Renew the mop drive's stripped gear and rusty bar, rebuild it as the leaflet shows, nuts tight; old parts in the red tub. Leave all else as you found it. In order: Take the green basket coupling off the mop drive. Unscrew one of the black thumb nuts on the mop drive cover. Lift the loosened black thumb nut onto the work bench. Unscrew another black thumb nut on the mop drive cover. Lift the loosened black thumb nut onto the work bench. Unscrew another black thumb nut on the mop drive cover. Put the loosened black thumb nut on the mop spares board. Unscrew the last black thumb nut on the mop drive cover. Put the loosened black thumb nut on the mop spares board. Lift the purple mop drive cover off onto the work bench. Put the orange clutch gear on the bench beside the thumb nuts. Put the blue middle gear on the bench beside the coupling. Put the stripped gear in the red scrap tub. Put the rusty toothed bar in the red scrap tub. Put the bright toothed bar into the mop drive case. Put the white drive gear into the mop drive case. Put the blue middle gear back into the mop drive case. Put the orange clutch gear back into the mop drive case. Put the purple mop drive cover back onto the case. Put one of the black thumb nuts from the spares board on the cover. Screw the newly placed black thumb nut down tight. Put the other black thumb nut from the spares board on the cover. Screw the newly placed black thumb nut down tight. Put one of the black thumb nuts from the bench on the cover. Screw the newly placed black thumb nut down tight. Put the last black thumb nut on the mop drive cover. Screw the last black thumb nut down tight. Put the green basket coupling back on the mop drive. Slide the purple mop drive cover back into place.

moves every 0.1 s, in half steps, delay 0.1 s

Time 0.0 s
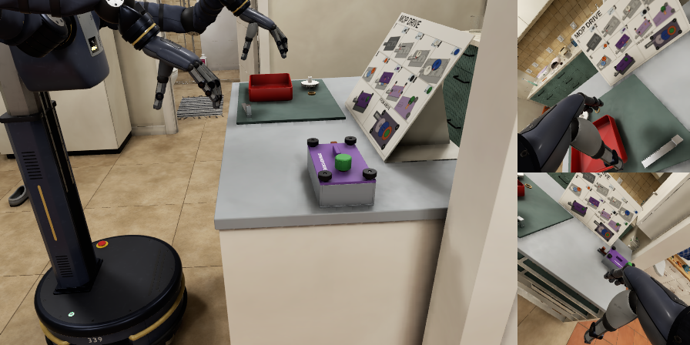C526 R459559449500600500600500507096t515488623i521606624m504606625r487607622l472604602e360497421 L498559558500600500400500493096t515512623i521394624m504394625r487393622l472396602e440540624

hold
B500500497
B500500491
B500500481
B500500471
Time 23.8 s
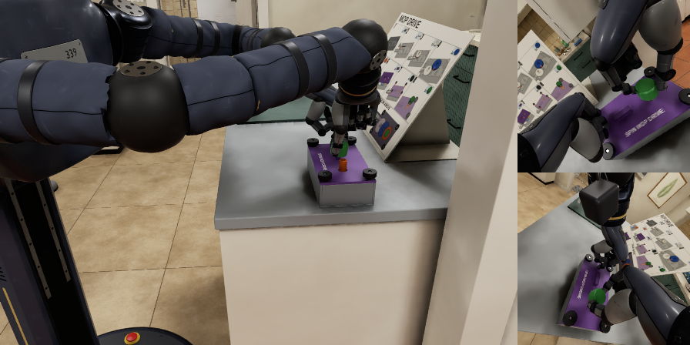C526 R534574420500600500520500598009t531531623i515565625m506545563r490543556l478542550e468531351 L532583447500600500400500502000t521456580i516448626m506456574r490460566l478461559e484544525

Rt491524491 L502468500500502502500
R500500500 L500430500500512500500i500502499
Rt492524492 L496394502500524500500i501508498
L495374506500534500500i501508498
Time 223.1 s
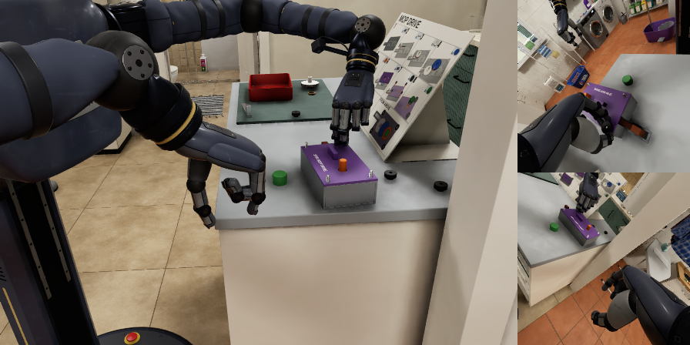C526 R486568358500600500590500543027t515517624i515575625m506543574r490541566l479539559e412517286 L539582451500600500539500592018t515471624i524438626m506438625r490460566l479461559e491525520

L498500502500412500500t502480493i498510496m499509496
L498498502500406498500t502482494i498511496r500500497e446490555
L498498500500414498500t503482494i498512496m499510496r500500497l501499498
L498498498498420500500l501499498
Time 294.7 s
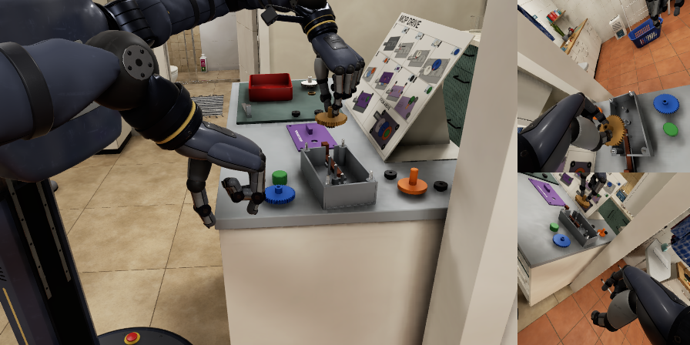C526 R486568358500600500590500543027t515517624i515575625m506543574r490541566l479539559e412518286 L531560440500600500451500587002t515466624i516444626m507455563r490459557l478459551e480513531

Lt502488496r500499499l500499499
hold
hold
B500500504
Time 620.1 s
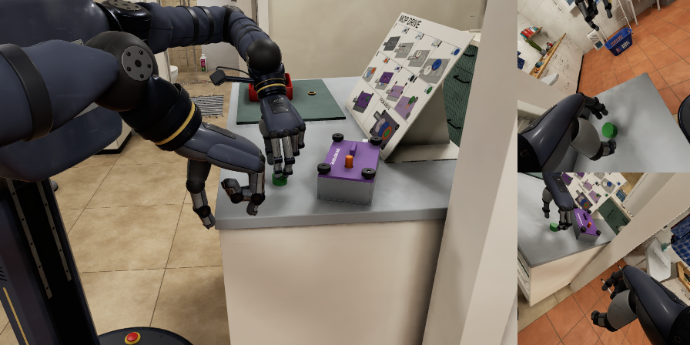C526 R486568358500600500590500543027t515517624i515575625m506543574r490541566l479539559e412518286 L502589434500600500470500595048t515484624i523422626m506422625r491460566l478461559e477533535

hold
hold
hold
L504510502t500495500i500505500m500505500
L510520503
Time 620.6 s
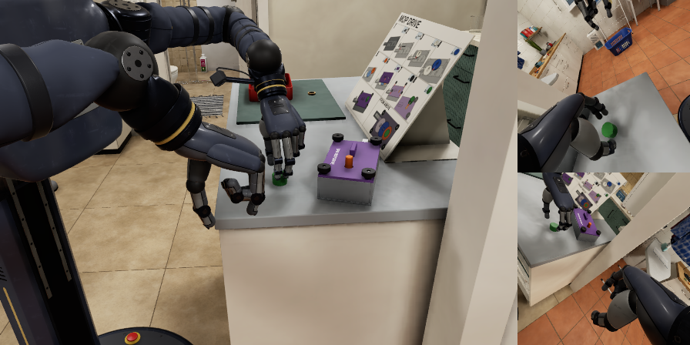C526 R486568358500600500590500543027t515517624i515575625m506543574r490541566l479539559e412518286 L503590434500600500470500595048t515484624i523422626m506422625r491460566l478461559e477534534

L508522503i500505500m500505500
L504518502t500496500i500506500m500505500
L500512500i500506500m500505500
L498506498t500497500i500506500m500505500
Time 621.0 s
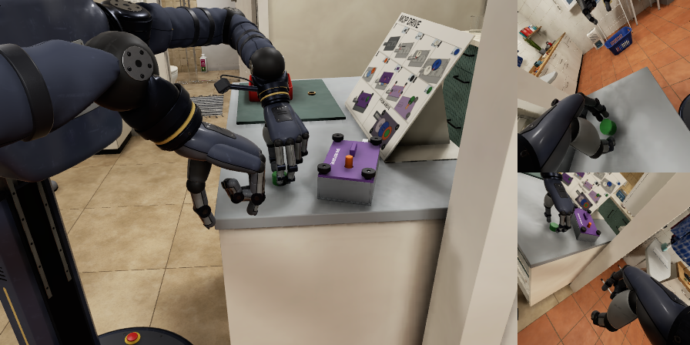C526 R486568358500600500590500543027t515517624i515575625m506543574r490541566l479539559e412518286 L504594435500600500470500595035t515479624i523429626m506429625r491460566l478461559e477535534

Lt500497500i500506500m500505500
L500502500t500496500i500506500m500505500
Li500506500m500505500
Lt500501500i500501499m500505500
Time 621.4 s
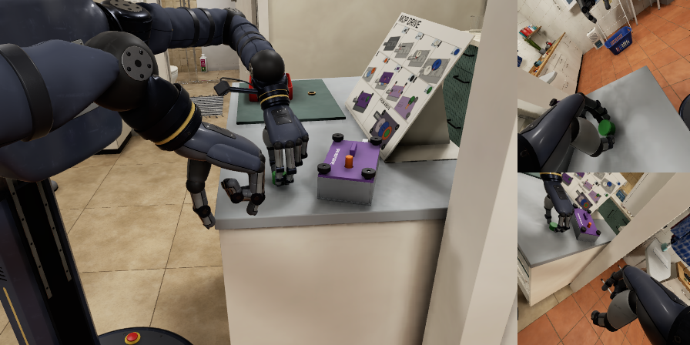C526 R486568358500600500590500543027t515517624i515575625m506543574r490541566l479539559e412518286 L504595435500600500470500595027t515476624i523435626m506434625r491460566l478461559e477535534

Lt500499500i500503499m500501500
Lt501488497i499507498m500504498r500500499l501500499
L500498500t502477494i499511497m500507496r500500497l501500497
L500494500t502481495i499508497m500506497
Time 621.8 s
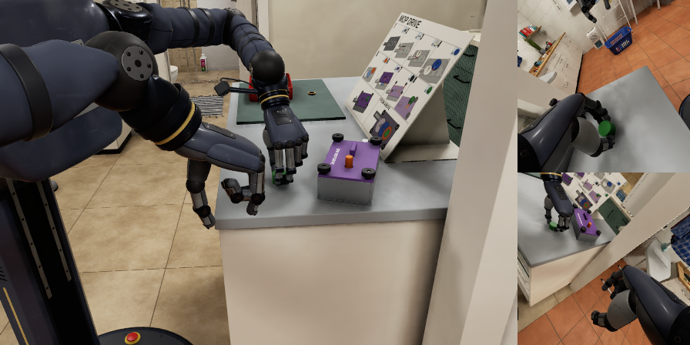C526 R486568358500600500590500543027t515517624i515575625m506543574r490541566l479539559e412518286 L504595435500600500470500595024t515476624i524438625m506437625r491460566l479461559e477535534

L500488500t502480495i498510497m500508497r500500497
L500478500r499500497l500500498
L500464500l501499498
L506434498500490500500t501482495r500500497l501499498e500478504
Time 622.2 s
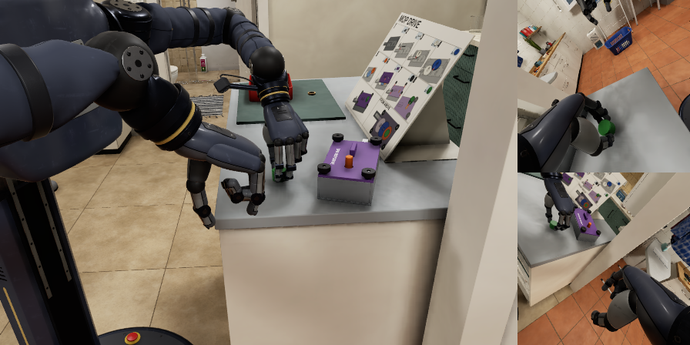C526 R486568358500600500590500543027t515517624i515575625m506543574r490541566l479539559e412518286 L504591435500600500470500595022t515474624i524437626m506436625r490460561l479461555e477533535

L518410495500476500500r500499497l500499498e508470497
L549410484500460500500t502480494i498512496m500509496l500500498e528480478
L580428473500448500500t502479494m500510496r500499497l500500498
L603460465500444500500t502476492i498514495m500511495l500499498
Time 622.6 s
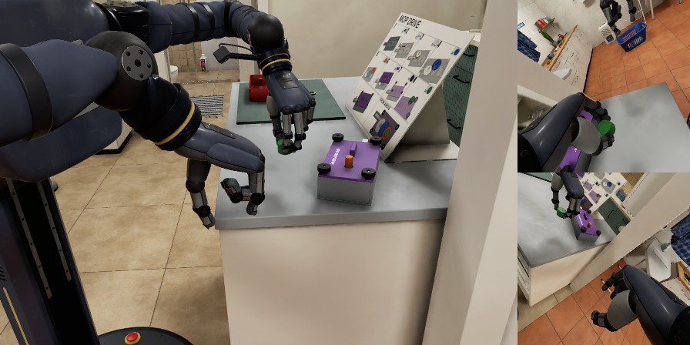C526 R486568358500600500590500543027t515517624i515575625m506543574r490541566l479539559e412518286 L512573432500600500449500586022t515474624i523437626m506436625r490459558l479460553e482529530

L613488462500446500500t502474491i498515495m499512495r500499498
L592506468500460500500
L562514479500474498500r499499499
L535516489502486498500r499498499
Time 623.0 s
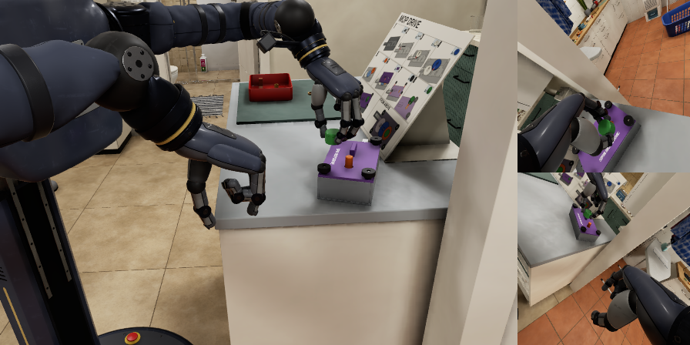C526 R486568358500600500590500543027t515517624i515575625m506543574r490541566l479539559e412518286 L533571425499600499423500563021t515473624i524438626m505437625r490458556l478459551e493531518

L516516497
L504512498500498500500
L502508500
L500504500500500498500
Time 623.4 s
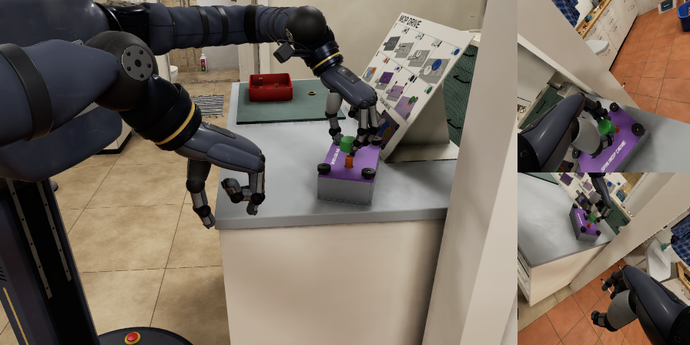C526 R486568358500600500590500543027t515517624i515575625m506543574r490541566l479539559e412518286 L536574424499600500420500560021t515473624i524438626m505437625r490457556l478458551e494532516

hold
hold
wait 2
L500502500t503469488i497518493m500515493
L502504498t504467487i497519493m500516493
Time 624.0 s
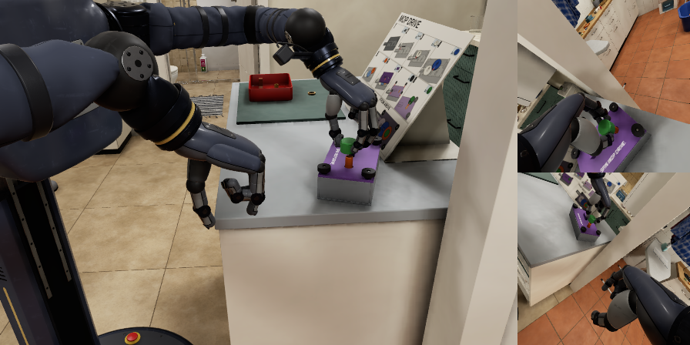C526 R486568358500600500590500543027t515517624i515575625m506543574r490541566l479539559e412518286 L536574424500600500420500560021t515473624i524438626m505437625r490457556l478458551e494532516

L502508498t504465486i496521492m500518492
L500510498
L500510500t504464485
L500510500e500496500
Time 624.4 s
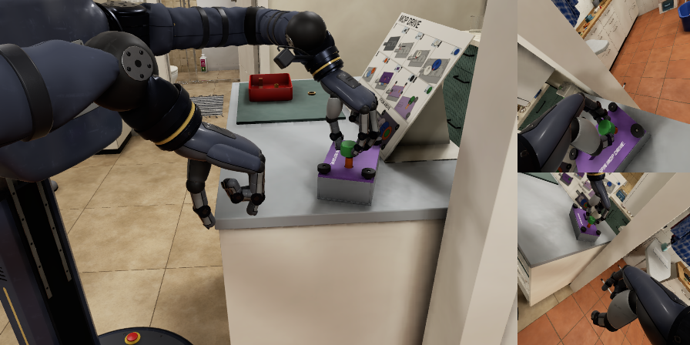C526 R486568358500600500590500543027t515517624i515575625m506543574r490541566l479539559e412518286 L537576424500600500420500560021t515473624i523438626m505437625r490457556l478458551e494533516

L500510500
L500510500
L500512500
L500514502
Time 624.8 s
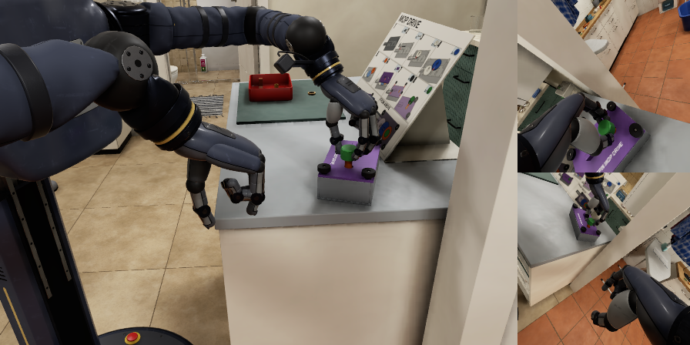C526 R486568358500600500590500543027t515517624i515575625m506543574r490541566l479539559e412518286 L537578423501600500420501560021t515473624i522438626m505437625r490457556l478458551e494533516

L498518502
L500516502
L498518502
L498520502
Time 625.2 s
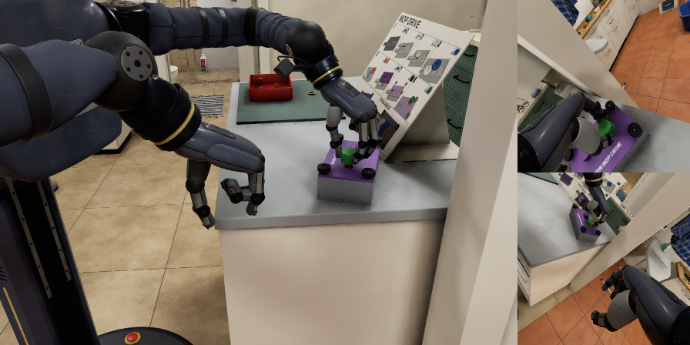C526 R486568358500600500590500543027t515517624i515575625m506543574r490541566l479539559e412518286 L537580423501600499420501560021t515473624i522438626m505437625r490457556l478458551e494533516

L498524502
hold
hold
hold
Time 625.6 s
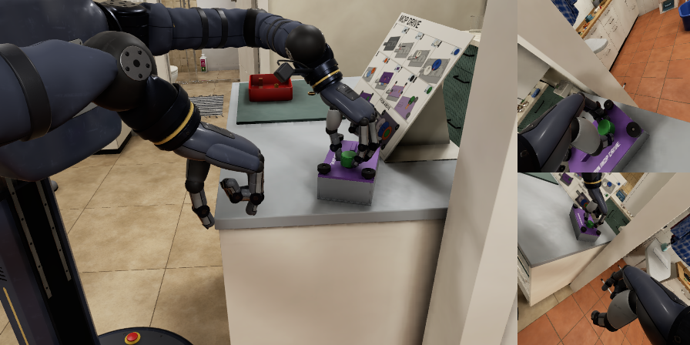C526 R486568358500600500590500543027t515517624i515575625m506543574r490541566l479539559e412518286 L537581423501600499420501560021t515473624i522438626m505437625r490457556l478458551e494534516

L498508502
L498502502
L500498502
L500496502
Lt503464485i498521492
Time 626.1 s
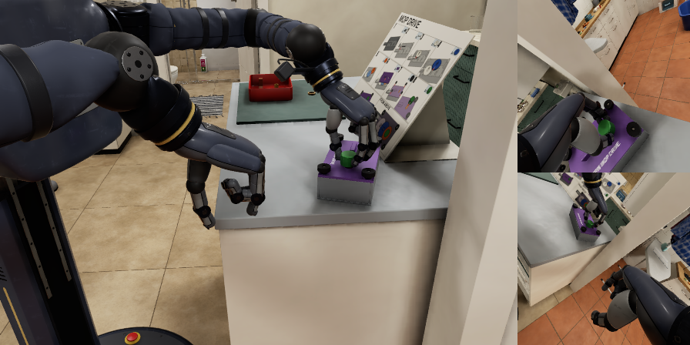C526 R486568358500600500590500543027t515517624i515575625m506543574r490541566l479539559e412518286 L537581423500600500420500560021t515473624i522438626m505437625r490457556l478458551e494534516

hold
hold
hold
hold
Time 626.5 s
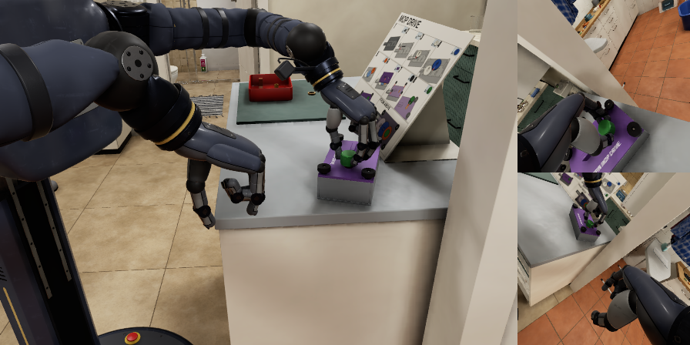C526 R486568358500600500590500543027t515517624i515575625m506543574r490541566l479539559e412518286 L537580424500600500420500560021t515473624i524438626m506437625r490457556l478458551e494534516

Lt501481495i498510497m500509497
Lt501500500i499500500m500501500
Lt500501500i500499500m500499500
Lt500502500i500497500m500497500
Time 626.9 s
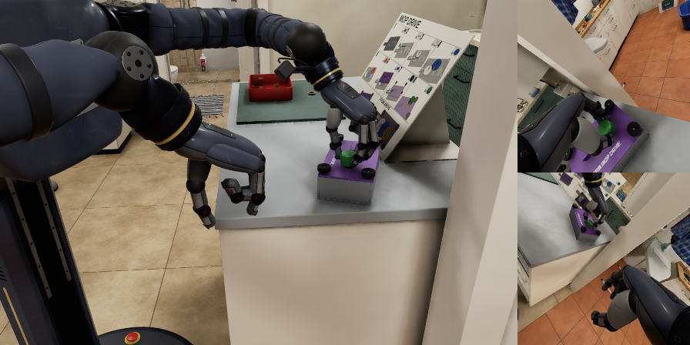C526 R486568358500600500590500543027t515517624i515575625m506543574r490541566l479539559e412518286 L537580424500600500420500560024t515476625i524437626m506436626r490457556l478458551e494534516

Lt500503499i500497499m500496499
Lt500506499i500490499m500492499r500501502l500501502
Lt500508500i500488500m500490500r501504503l500501504
Lt500505500i500491500r500501505l500501503
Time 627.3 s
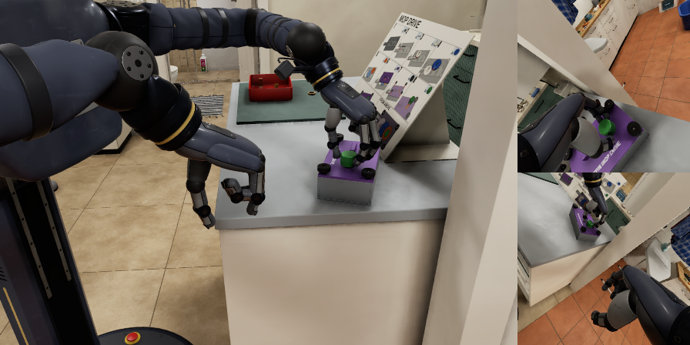C526 R486568358500600500590500543027t515517624i515575625m506543574r490541566l479539559e412518286 L537580424500600500420500560038t515481624i524428625m506428625r490458558l478459553e494534516

Lt500502501r500501503l501501505
Lr500499505
Lt500499500l501501504
Lr500499503
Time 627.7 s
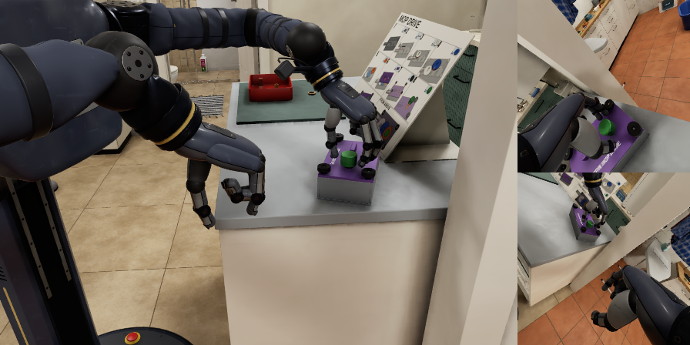C526 R486568358500600500590500543027t515517624i515575625m506543574r490541566l479539559e412518286 L537580424500600500420500560044t515483625i524424625m506424625r490459563l479461558e494534516

Lr500500502
Ll500500501
L498496500
L498492500r500501501
L500482502
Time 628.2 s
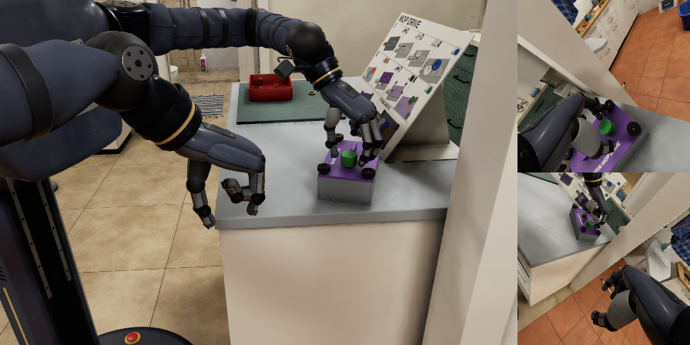C526 R486568358500600500590500543027t515517624i515575625m506543574r490541566l479539559e412518286 L536580424500600500420500560043t515482624i524424625m506424625r490459565l479461560e494533516

L500470502500498500500
L508466521500486500500
L519472557500466500500
L522488570500460500500
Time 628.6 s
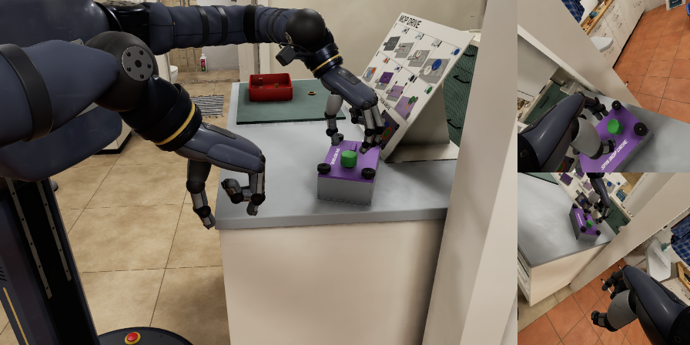C526 R486568358500600500590500543027t515517624i515575625m506543574r490541566l479539559e412518286 L538574427500600500415500553043t515482624i524424625m506424625r490460566l479461560e494532517

L519506559500468500500
L513514535500480500500m501500500
L505516514500490500500
L500512504
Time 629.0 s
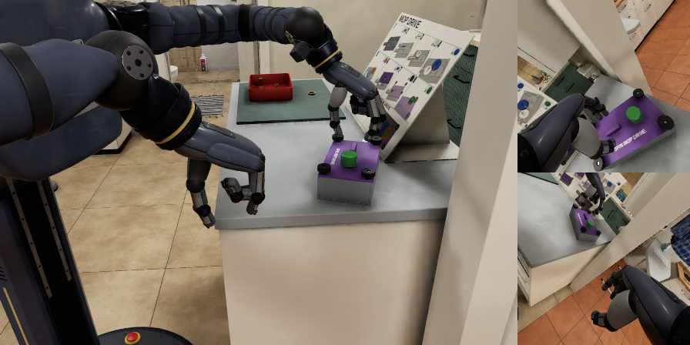C526 R486568358500600500590500543027t515517624i515575625m506543574r490541566l479539559e412518286 L541575438500600499406500533043t515482624i524424625m506424625r490460566l479461560e489532523

L500508500
hold
L500502500
L500502500
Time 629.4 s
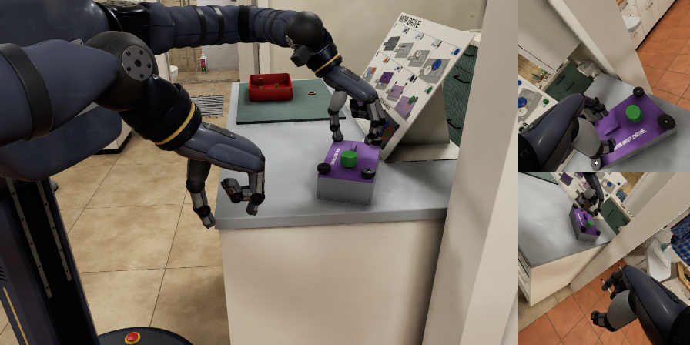C526 R486568358500600500590500543027t515517624i515575625m506543574r490541566l479539559e412518286 L541576438500600499406501533043t515482624i524424625m507424625r490460566l479461560e489532523

hold
hold
hold
L498510500t500496500i500505500m500505500
L498520500500498500500e500500500
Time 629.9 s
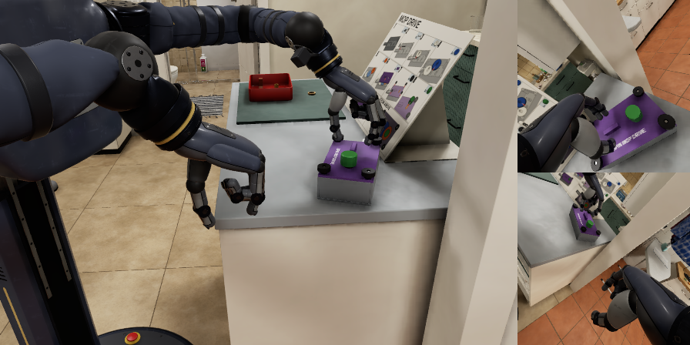C526 R486568358500600500590500543027t515517624i515575625m506543574r490541566l479539559e412518286 L541577438500600499406501533043t515482624i524424625m507424625r490460566l479461560e489532523

L498522500t500496500i500505500m500505500
L500516500t500496500i500505500m500505500
L500512500i500505500m500505500
L500508500t500497500i500505500m500505500
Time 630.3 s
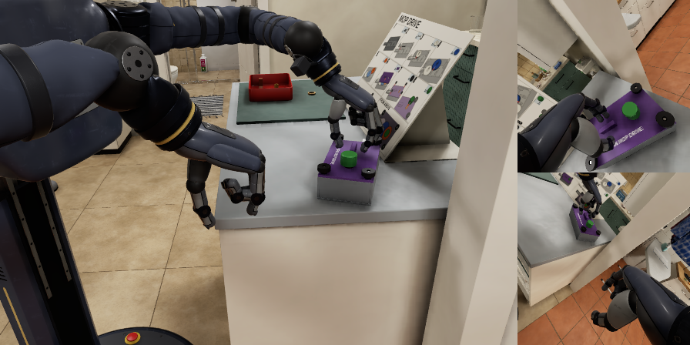C526 R486568358500600500590500543027t515517624i515575625m506543574r490541566l479539559e412518286 L541581438500600500405500532031t515477624i524431625m507431625r490460566l479461560e489533523

Lt500496500i500505500m500505500
Li500505500m500505500
Lt500496500i500505500m500506500
Lt500496500i500505500m500506500
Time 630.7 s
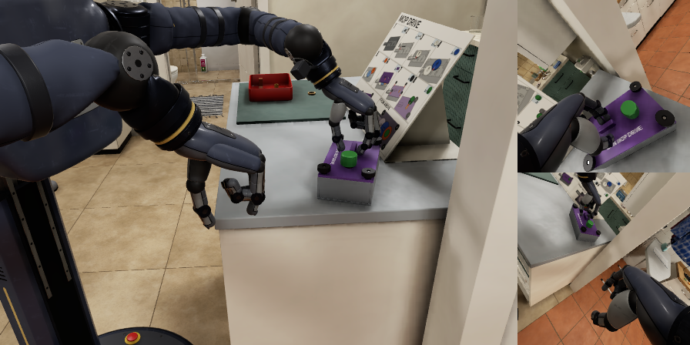C526 R486568358500600500590500543027t515517624i515575625m506543574r490541566l479539559e412518286 L541582438500600500405500532021t515473624i524437626m507437626r490460566l479461560e489533523

Lt500496500i500506500m500506500
Lt500496500i500506499m500501499
Lt500496500i500500499
Lt500496500
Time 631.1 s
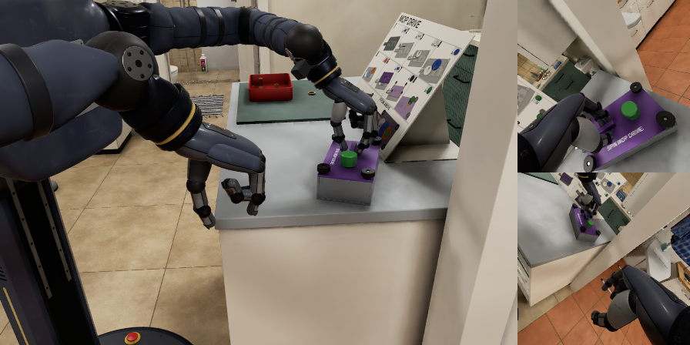C526 R486568358500600500590500543027t515517624i515575625m506543574r490541566l479539559e412518286 L541582438500600500405501532012t515469624i524442626m507441626r490460566l479461560e489533523

Lt500496500
Lt500496500
Lt500496500i500499500
Lt500496500
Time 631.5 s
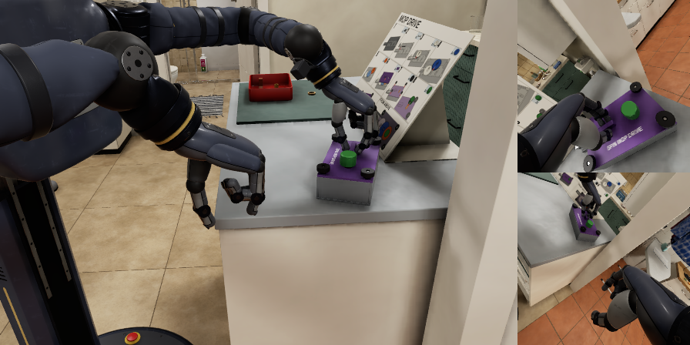C526 R486568358500600500590500543027t515517624i515575625m506543574r490541566l479539559e412518286 L541582438500600500405500532009t515464624i524440625m507440625r490460566l479461560e489533523

Lt500497499i499500500m499501500
Lt501485494i498507498m499507497r500500498l500500498
L498500500500496500500t503473487i498513495m499514493r500500497l501500497
L496500498500492500500t504468484i498516494m499516492
L490498497500484500500t504470485m499516492r500500497l501499497
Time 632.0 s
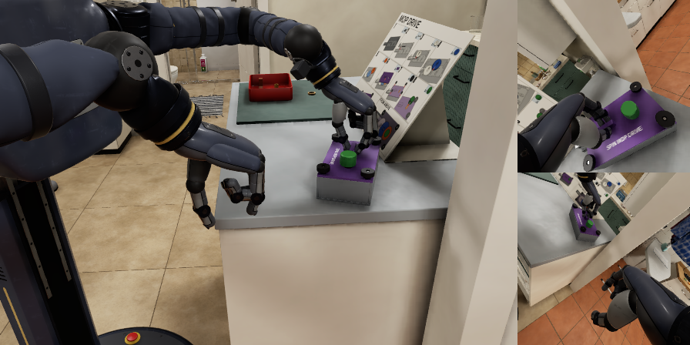C526 R486568358500600500590500543027t515517624i515575625m506543574r490541566l479539559e412518286 L541582438500600500405501530005t515460623i524441625m507441625r490460564l479461558e489533522

L481498494500476500500r500500497
L475498490500470500500l500500498
L471498488500464502500r500500497l500500498
L471498490500462502500
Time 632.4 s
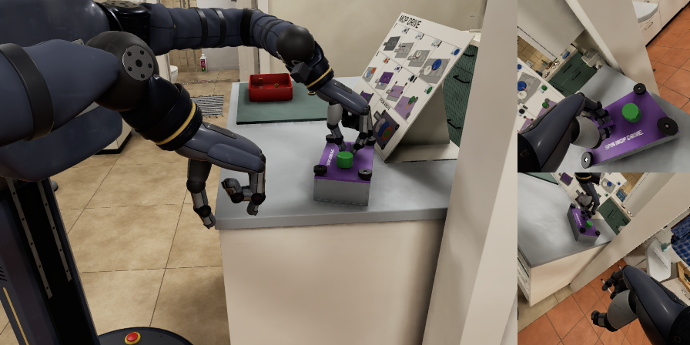C526 R486568358500600500590500543027t515517624i515575625m506543574r490541566l479539559e412518286 L537582437500600499401500511004t514461624i524443624m507441625r490460560l479460555e492534518

L475498490502464500500t506470484m498517491r500499497l500499498
L479498492502472500500e520500472
L486498495500482500500e512496481
L492498499500488500500i497512495r499499499l500499498
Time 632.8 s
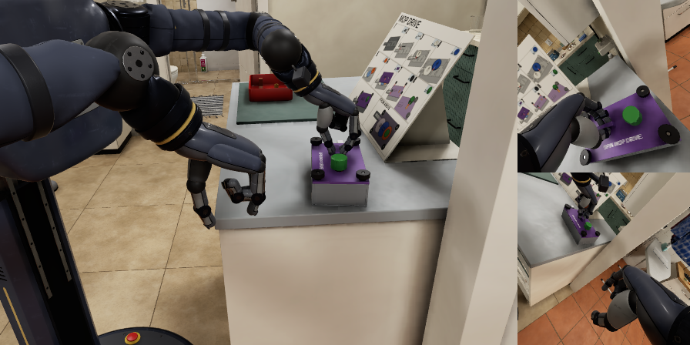C526 R486568358500600500590500543027t515517624i515575625m506543574r490541566l479539559e412518286 L532582435500600500401500488004t513461623i524443624m506440625r490459558l479459553e496535513

L494498499
L496498500500496502500
L498498500t508470485m500518491r500499499
hold
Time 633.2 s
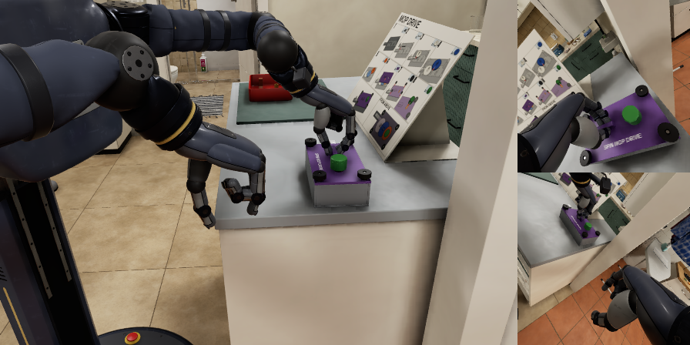C526 R486568358500600500590500543027t515517624i515575625m506543574r490541566l479539559e412518286 L531582435500600500401500483004t513461623i523443624m505440625r490458557l478458551e497535512

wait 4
L500498498
hold
L500496498
hold
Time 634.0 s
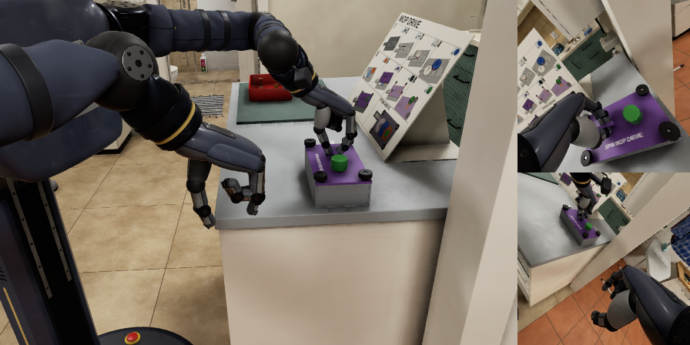C526 R486568358500600500590500543027t515517624i515575625m506543574r490541566l479539559e412518286 L531582435500600500401500483004t515461624i524443624m509441625r490458556l478458551e497535512

hold
Lt507471486r500499500
Lt503485495i499506498m498508497
Lt499500500i500499500m500500501r500501500
Lt500501500i500498500m500498500r500501500
Lt500502500i500497500m501497500
Lt500503499i500496500m501497499
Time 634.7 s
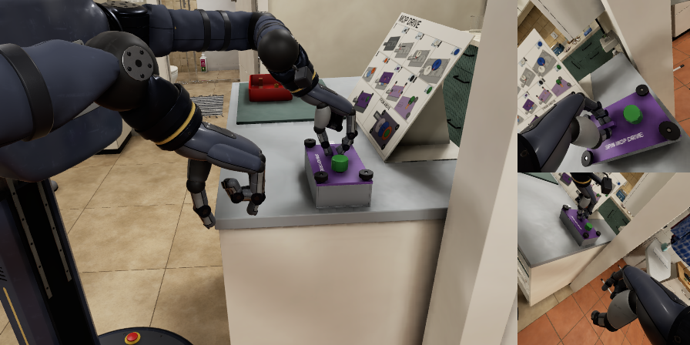C526 R486568358500600500590500543027t515517624i515575625m506543574r490541566l479539559e412518286 L531582435500600500401500483009t515463624i524441625m509439626r490458556l478458551e497535511

Lt500511499i500491500m500492499r500501502l500501502
Lt500510500i500494501m498494500r500501504l500501503
Li500496501l501503504
Lm497500501r500501506l501501505
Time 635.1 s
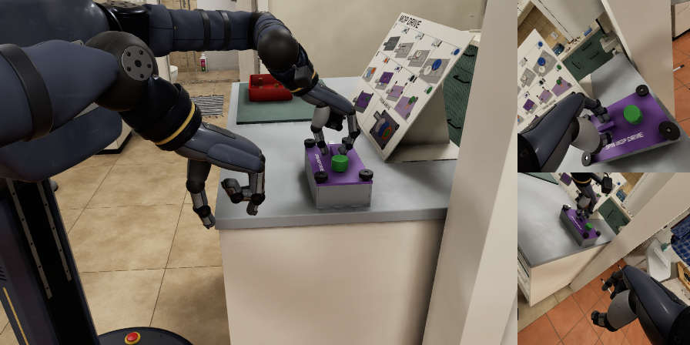C526 R486568358500600500590500543027t515517624i515575625m506543574r490541566l479539559e412518286 L531581435500600500401500483025t515473624i524433625m509432625r490459559l478460553e497535511

Li500499500
Lr500500504l500500503
Lr500500502
Lr500500502l500500502
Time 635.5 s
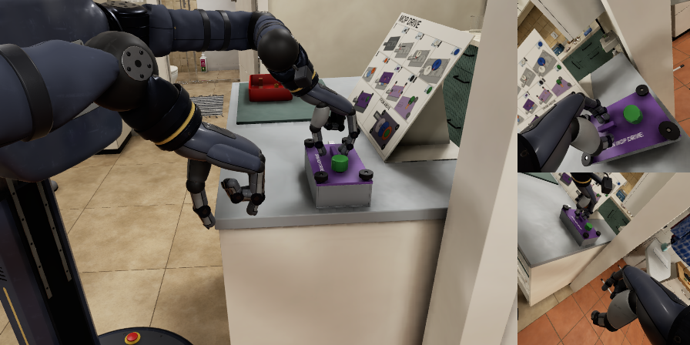C526 R486568358500600500590500543027t515517624i515575625m506543574r490541566l479539559e412518286 L531581435500600500401500483027t515474624i524432625m506432626r490460565l478461558e497535511

hold
L500496500
L500492500
L500484500
L498474500
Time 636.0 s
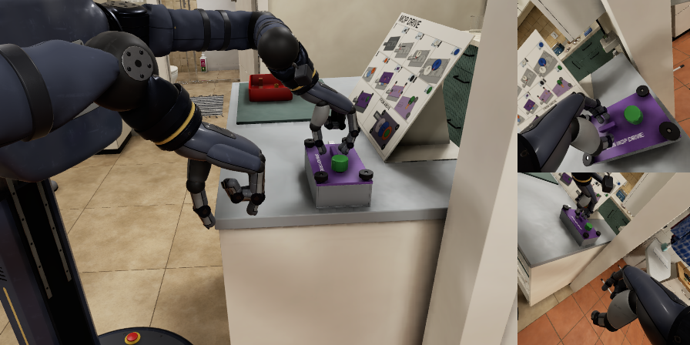C526 R486568358500600500590500543027t515517624i515575625m506543574r490541566l479539559e412518286 L531580435500600500401500483027t515474624i524432625m506432626r490460566l478461559e497535511

L498452500500506500500
L500426502500516500500
L499406508500528500500
L495394516500540500500e477456540
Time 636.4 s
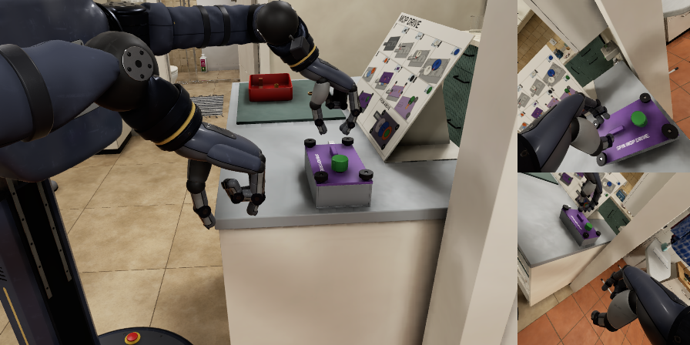C526 R486568358500600500590500543027t515517624i515575625m506543574r490541566l479539559e412518286 L531565435500600500400500495027t515474624i524432625m506432626r490460566l478461559e496529514

L493398537500550500500
L491410559500556500500
L487440581500554500500
L484476600500550500500
